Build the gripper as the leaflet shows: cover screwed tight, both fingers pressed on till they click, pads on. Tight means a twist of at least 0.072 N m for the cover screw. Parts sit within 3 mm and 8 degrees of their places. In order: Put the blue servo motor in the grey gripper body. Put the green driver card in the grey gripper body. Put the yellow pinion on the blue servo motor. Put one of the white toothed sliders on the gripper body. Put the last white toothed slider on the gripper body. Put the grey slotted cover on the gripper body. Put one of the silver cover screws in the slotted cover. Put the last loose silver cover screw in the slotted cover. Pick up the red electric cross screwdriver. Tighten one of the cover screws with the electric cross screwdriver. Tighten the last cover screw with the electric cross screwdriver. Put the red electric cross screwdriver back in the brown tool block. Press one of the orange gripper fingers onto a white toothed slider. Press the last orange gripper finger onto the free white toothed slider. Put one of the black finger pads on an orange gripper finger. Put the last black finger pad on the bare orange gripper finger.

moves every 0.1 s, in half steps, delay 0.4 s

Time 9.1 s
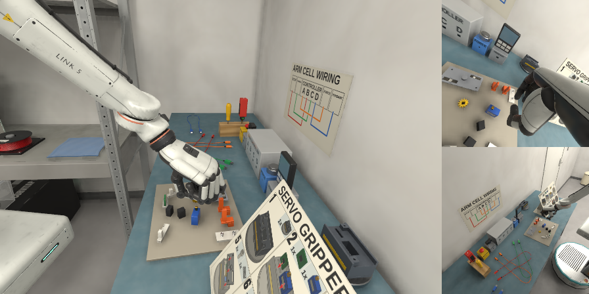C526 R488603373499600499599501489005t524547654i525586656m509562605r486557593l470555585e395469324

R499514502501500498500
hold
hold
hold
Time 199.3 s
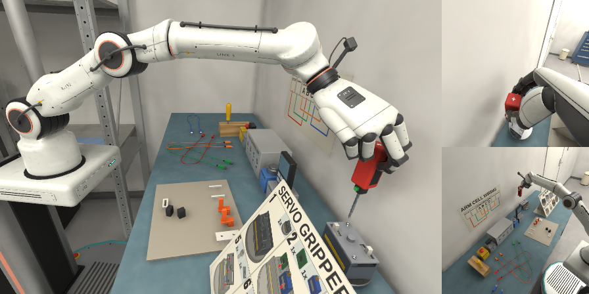C526 R589555360550584518531502405036t521538677i533595677m509596678r486561579l469559572e440509396

Rt502528492
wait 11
Rt501527492
hold
hold
hold
hold
hold
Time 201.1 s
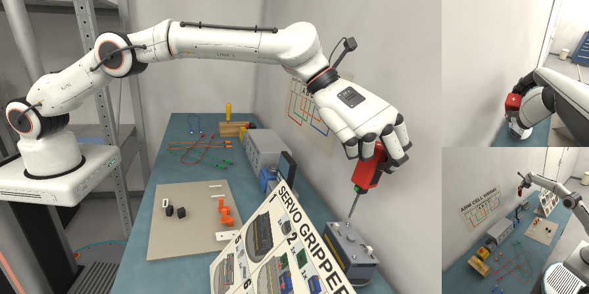C526 R589555360550584518531502405036t521538677i533595677m509596678r486561579l469559572e440509396

hold
hold
hold
hold
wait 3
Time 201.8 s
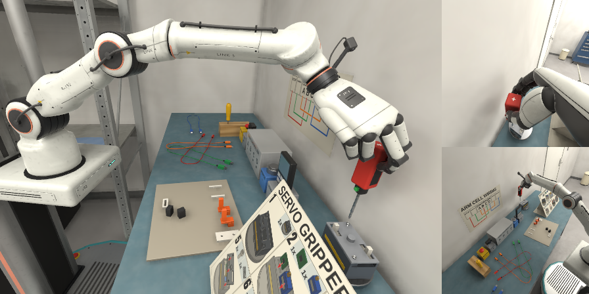C526 R589555360550584518531502405036t521538677i533595677m509596678r486561579l469559572e440509396

hold
hold
hold
hold
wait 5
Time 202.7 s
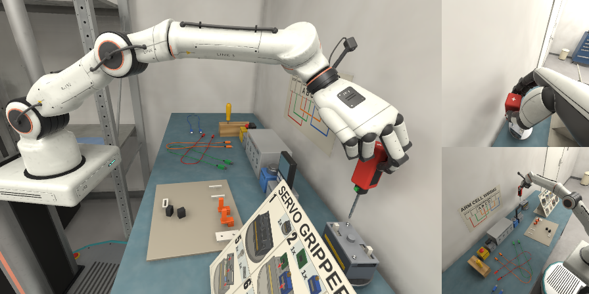C526 R589555360550584518531502405036t521538677i533595677m509596678r486561579l469559572e440509396

hold
hold
hold
hold
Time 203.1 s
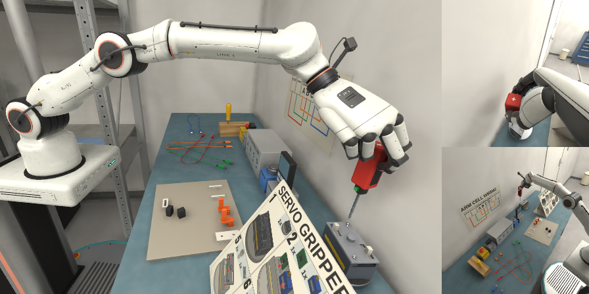C526 R589555360550584518531502405036t521538677i533595677m509596678r486561579l469559572e440509396

hold
hold
hold
hold
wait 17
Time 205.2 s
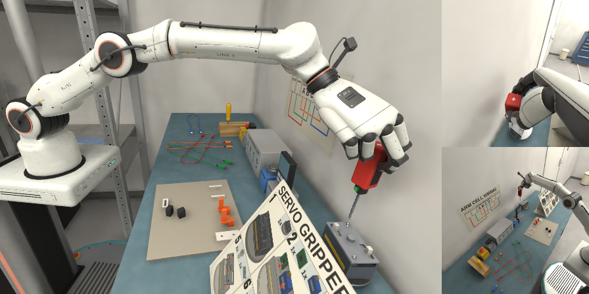C526 R589555360550584518531502405036t521538677i533595677m509596678r486561579l469559572e440509396

Ri500489497m499485494
hold
hold
hold
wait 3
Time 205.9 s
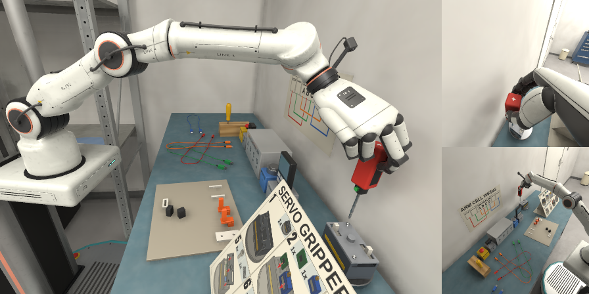C526 R589555360550584518531502405036t521538677i534595677m508596678r486561579l469559572e440509396

hold
hold
hold
hold
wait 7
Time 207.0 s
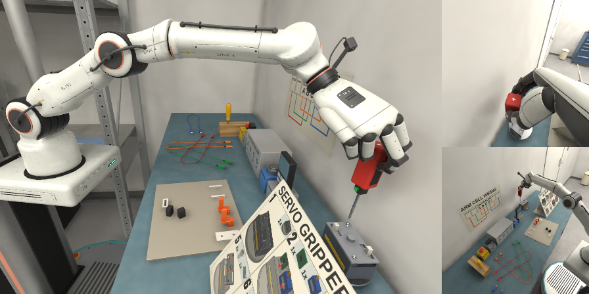C526 R589555360550584518531502405036t521538677i534595677m508596678r486561579l469559572e440509396

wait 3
R496496499
R494500498
R495504496
R495504496
R495504496
hold
R496498499
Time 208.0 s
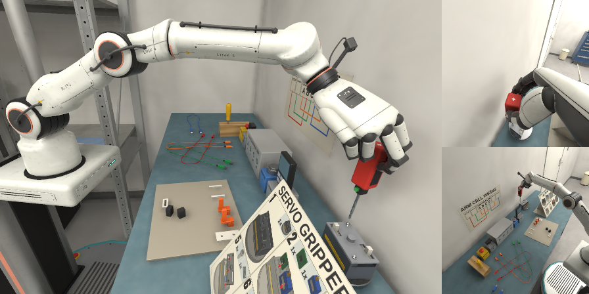C526 R589555360550584518531501405036t521538677i534595677m508596678r486561579l469559572e440509395

hold
hold
hold
hold
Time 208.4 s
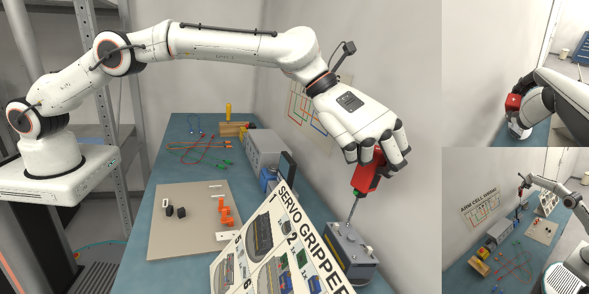C526 R589557359550584518531502405036t521538677i534595677m508596678r486561579l469559572e440508395

hold
hold
hold
hold
